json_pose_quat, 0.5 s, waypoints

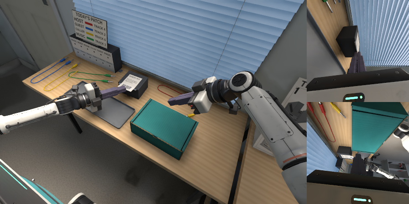R 564 -66 178, 2 71 -71, -100 3 0, 0. L 589 198 82, 89 -44 -14, 16 1 99, 0. Base. Camera 180 -182 634, 58 29 -76, 50 -86 4
{"right": {"position": [0.564, -0.066, 0.178], "rotation": [0.275, -0.644, 0.662, 0.265], "gripper": 0.000}, "left": {"position": [0.589, 0.198, 0.082], "rotation": [0.572, 0.623, 0.423, 0.324], "gripper": 0.000}, "base": [0.000, 0.000, 0.000]}

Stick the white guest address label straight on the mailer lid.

{"right": {"position": [0.564, -0.065, 0.178]}, "left": {"position": [0.587, 0.194, 0.133], "rotation": [0.572, 0.624, 0.425, 0.320], "gripper": 0.003}}
